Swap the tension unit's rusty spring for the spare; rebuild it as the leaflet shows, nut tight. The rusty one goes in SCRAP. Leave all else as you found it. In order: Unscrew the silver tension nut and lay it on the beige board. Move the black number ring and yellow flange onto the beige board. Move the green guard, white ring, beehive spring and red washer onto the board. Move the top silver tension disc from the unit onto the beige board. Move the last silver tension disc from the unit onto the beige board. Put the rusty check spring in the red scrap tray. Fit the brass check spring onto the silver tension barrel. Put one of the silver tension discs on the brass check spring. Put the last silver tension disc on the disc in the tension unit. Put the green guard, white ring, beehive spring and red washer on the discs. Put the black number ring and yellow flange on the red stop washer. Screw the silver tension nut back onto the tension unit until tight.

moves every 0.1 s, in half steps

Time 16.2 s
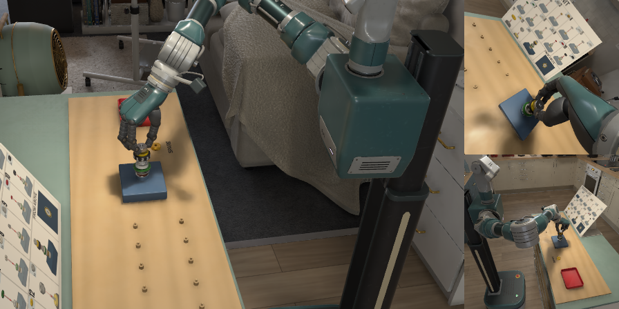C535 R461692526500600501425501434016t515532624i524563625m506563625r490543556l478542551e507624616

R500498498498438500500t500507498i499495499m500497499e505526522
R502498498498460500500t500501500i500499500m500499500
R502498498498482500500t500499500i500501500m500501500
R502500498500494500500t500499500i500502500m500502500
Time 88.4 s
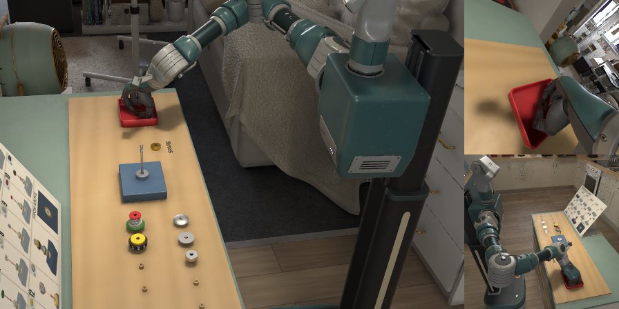C535 R448721603500600500422499563014t518526607i518566608m506544566r490542558l479541553e527648641

Rt500498500
Ri500503500
R502494498i500502500
R502478498
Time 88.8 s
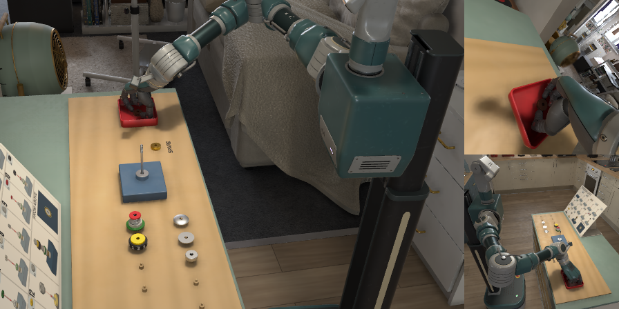C535 R448721603501600500422500562017t518524607i518570608m506544566r490542558l479541553e527648641

R502460496500498502500t499498500i499503500m500500503r500500502l500500502
R509450482500488502500t499497500m500500506r500500503l500498503
R517448467500476500500m500500506r500500504l501498503
R526458445500468500500m500500505r500500503l501498503
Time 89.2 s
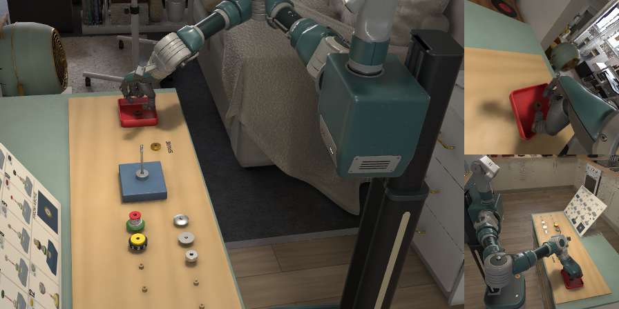C535 R449712600500600500417500555021t517522607i517572608m506544571r490542561l479539556e530647643

R531472429500464500500m500500503
R535484421500462498500t500500499m500500502r500500502l500500502e498488498
R535490421500462498500r500500502
R535496419500462500500m500500501l500500501
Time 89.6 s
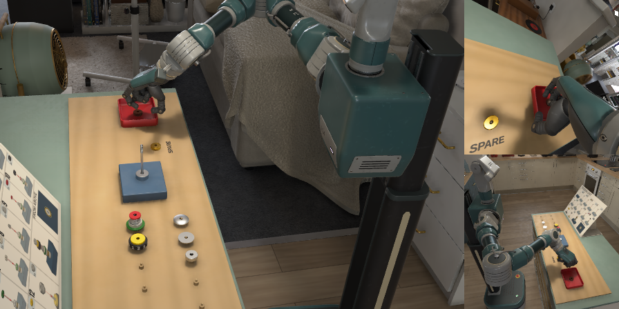C535 R456708584500600501405500531022t517521606i517572608m506544574r490541564l479539558e529644642

R535504421500462500500r500499501l500500501
R533510427498464500500r500499501
R530514435498468500500
R522518453500476500500r500499501
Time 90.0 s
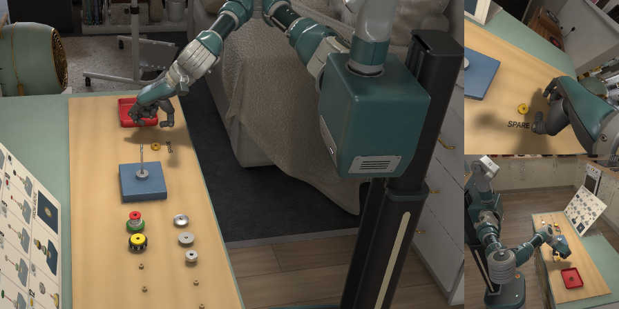C535 R462710569500600500400500505022t517521606i517573608m506544574r490541565l479539559e525644640

R515520471500484500500
R509516486498490500500
R504508496
R502502500500498500500
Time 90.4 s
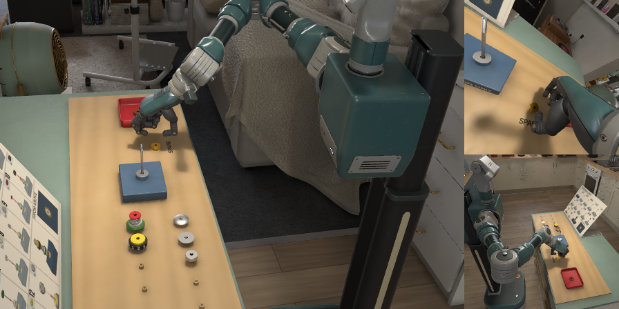C535 R464713565500600500400500497022t517521606i517573608m506544574r490540566l479539559e524645639

hold
hold
hold
hold
R502514498e498498498
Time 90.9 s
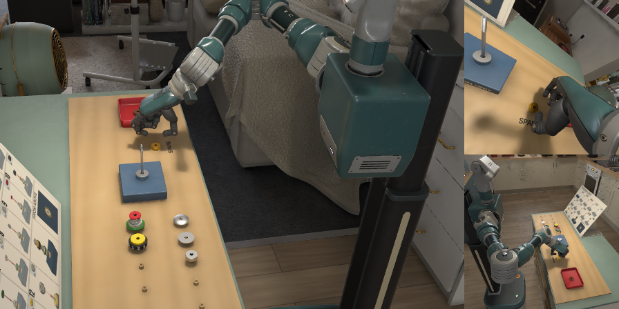C535 R464713565500600500400500496022t517521606i517573608m506544574r490540566l479539559e524645639

R502530496
R504538496
R504538498t500503500i500497499
R502530500t500505500i500494499
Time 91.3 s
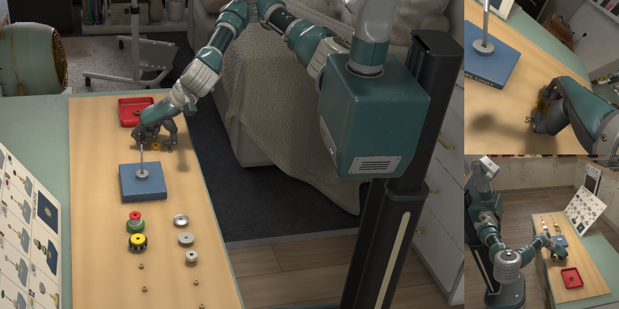C535 R464721565500600501400501496020t517522606i517571608m506544574r490540566l479539559e522647638

R502518498i501495500
R502508498i500495500
Ri500495500
Rt500501500
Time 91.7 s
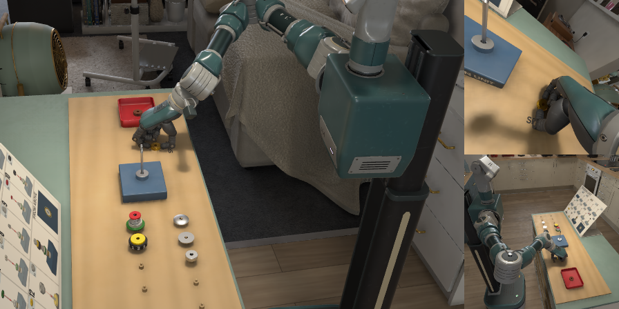C535 R464723565500600500400500496013t517526606i517566607m506544574r490540566l479539559e522648638

Rt500502500i500495500
R504500498t500504500i500498500
R504498498t500501500
R504494498500500500500t501503498i501496498m500500498r500501498l500501499
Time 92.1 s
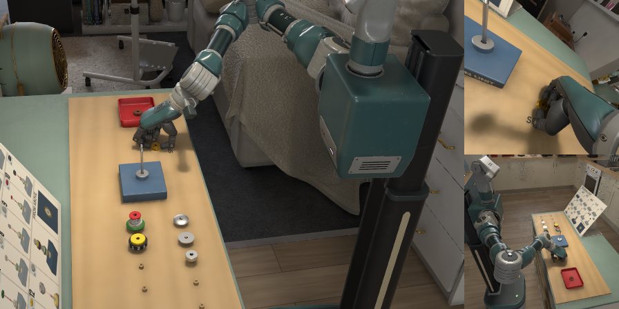C535 R464723565500600500400500496011t517528606i518565608m506544574r490540566l479539559e522648638

R504480498t501505498i501493497m500500497r500500497l501500497
R502460498500496500500m500500497l501501497
R500432490500482500500t500506498i501493498m500500497r500500497
R501408480500470500500t500507497m500500497r500500497l501501498
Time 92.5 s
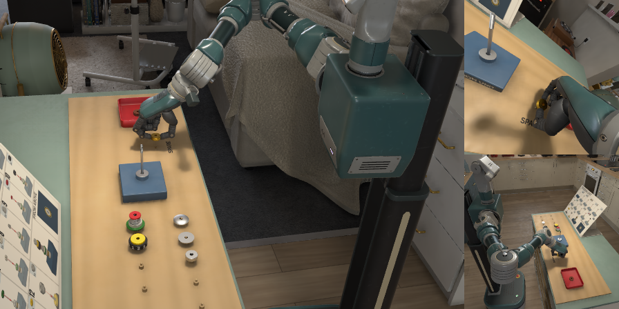C535 R464712564500600500401500488010t517528607i518564608m506544570r490540562l479540556e524645639

R499398464500464500500m500500497l500500498e512462500
R496402446500462500500m500500497r500500497l500500498
R493416426500462500500
R493432412500462500500i501492496m500500497r500501497l500501498
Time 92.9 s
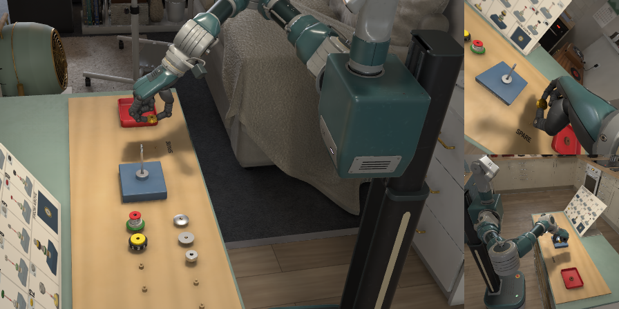C535 R463693552500600500408500461010t517529606i518564608m506544567r490540559l479540554e523637637

R492450402500462500500
R492468396500464500500m500500497r500501498l500501498e444462440
R496488406500468500500
R497502422498474500500t501506497i501492497m500501498r499501498l500501499
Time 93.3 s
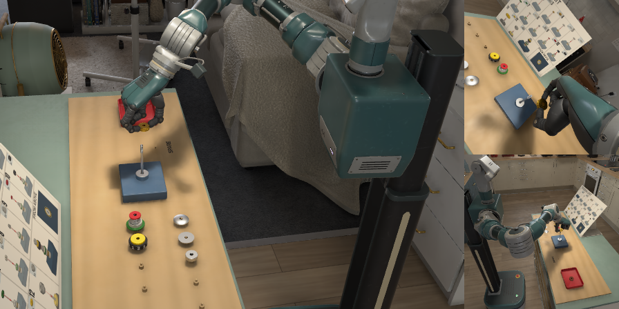C535 R461687531500600501421501439010t517529607i518564608m506544564r491541557l478541552e511629624

R498514448498482500500
R499520470498488500500
R503516486500492502500
R502508494
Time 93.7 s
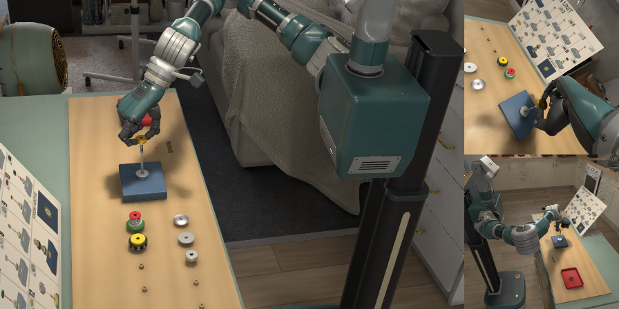C535 R460691526500600501426500433010t517529607i518564608m506545563r490542556l478542551e506630619

R502502498
hold
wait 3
R502502498
R502504498498500500500
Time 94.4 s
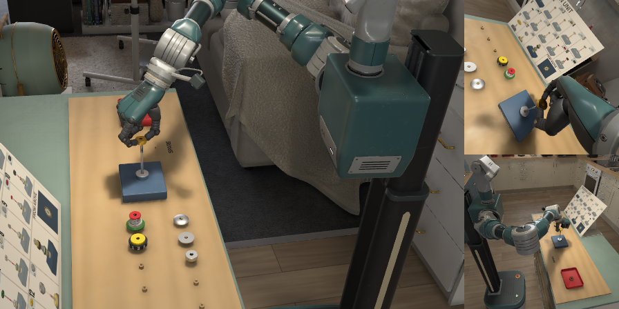C535 R460691526500600500426500433010t517529607i518564608m506545563r490542556l478542551e506630619

R502508500
R502510500
R502512498
R502510496
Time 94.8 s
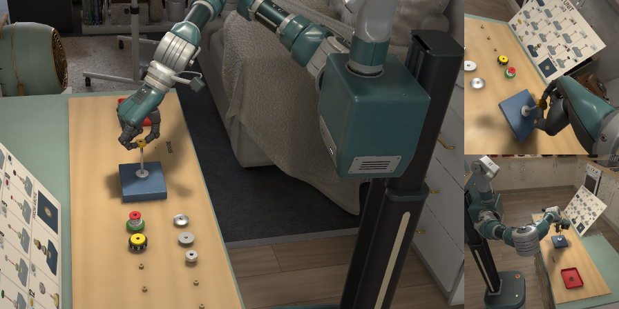C535 R460693526500600500426499433010t517529607i518564608m506545563r490542556l478542551e506632619

R502506498
hold
R502502498
hold
R502500498
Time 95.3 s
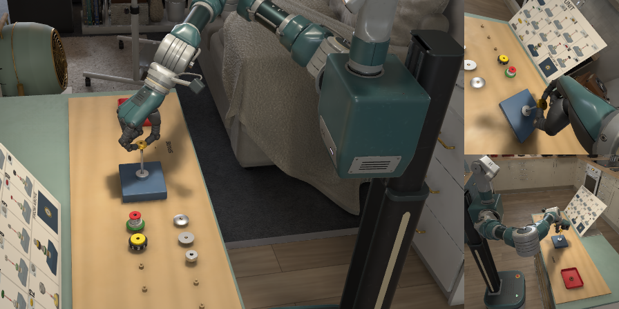C535 R460694526500600500426500433010t518529607i518564608m506545563r490542556l478542551e506632619

R502514498
R502530498
R502548498e492516496
R502558498
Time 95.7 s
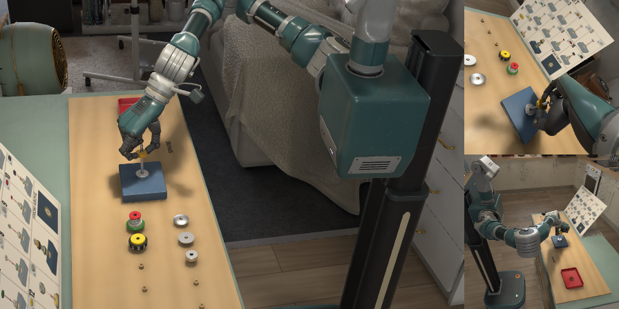C535 R460702526500600500426500433010t518529607i518564608m506545563r490542556l478542551e505634619

R504560498
R504556498t500505498i501494498r500501500
R502540498t500502499i500498499
R502524498t500499500i500501500r500499500
